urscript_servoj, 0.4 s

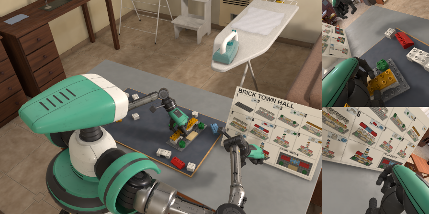R joints 72 65 -70 108 48 -68 59, 558 -290 102, 0 0 -100, 98 -22 0, 19, tips 17 23 106, 17 70 108, 6 43 74, -10 40 66, -21 39 60. L joints 47 29 -37 87 75 -83 -46, 506 89 42, -8 -1 -100, -16 99 1, 16, tips 17 -25 107, 18 -67 108, 6 -45 63, -10 -42 56, -22 -41 51. Torso joints 241. Base. Camera -217 -744 1148, 46 61 -64, 75 -65 -8
servoj([1.2518, 1.1376, -1.2247, 1.8819, 0.8299, -1.1941, 1.0385]) # right
rq_move(206) # right
set_thumb([0.017, 0.023, 0.106]) # right
set_index([0.017, 0.070, 0.108]) # right
set_middle([0.006, 0.043, 0.074]) # right
set_ring([-0.010, 0.040, 0.066]) # right
set_little([-0.021, 0.039, 0.060]) # right
servoj([0.8242, 0.5020, -0.6448, 1.5263, 1.3051, -1.4527, -0.7966]) # left
rq_move(212) # left
set_thumb([0.017, -0.025, 0.107]) # left
set_index([0.018, -0.067, 0.108]) # left
set_middle([0.006, -0.045, 0.063]) # left
set_ring([-0.010, -0.042, 0.056]) # left
set_little([-0.022, -0.041, 0.051]) # left
set_torso([0.241])
set_base([0.000, 0.000, 0.0000])

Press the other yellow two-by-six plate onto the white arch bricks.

servoj([1.2519, 1.1367, -1.2249, 1.8802, 0.8305, -1.1936, 1.0376]) # right
rq_move(205) # right
set_thumb([0.018, 0.023, 0.107]) # right
set_index([0.017, 0.071, 0.108]) # right
set_middle([0.006, 0.043, 0.075]) # right
set_ring([-0.010, 0.040, 0.067]) # right
servoj([0.8214, 0.4970, -0.6484, 1.5112, 1.2994, -1.4426, -0.8092]) # left
rq_move(253) # left
set_thumb([0.017, -0.031, 0.104]) # left
set_index([0.018, -0.061, 0.105]) # left
set_middle([0.006, -0.044, 0.063]) # left
set_ring([-0.011, -0.042, 0.056]) # left
set_little([-0.021, -0.040, 0.051]) # left
set_base([0.000, 0.000, 0.0001])
